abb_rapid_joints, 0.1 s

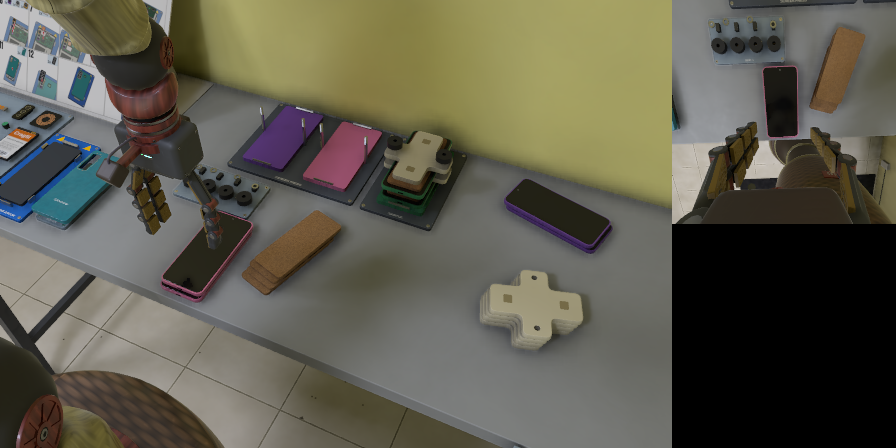R joints -27 -2 33 117 -1 32 19, 388 178 108, 0 -1 -100, 14 -99 1, 84. Torso joints 195. Base. Camera 23 -338 744, 56 39 -73, 56 -83 -2
MoveAbsJ [-26.5,-1.7,33.3,116.9,-0.6,31.5,18.7], vmax, fine, tool0;
g_MoveTo 83.9;
Set_torso [194.7];
Set_base [0.0,0.0,0.0];

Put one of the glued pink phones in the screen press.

MoveAbsJ [-26.6,-0.6,34.2,116.5,-0.6,30.0,18.8], vmax, fine, tool0;
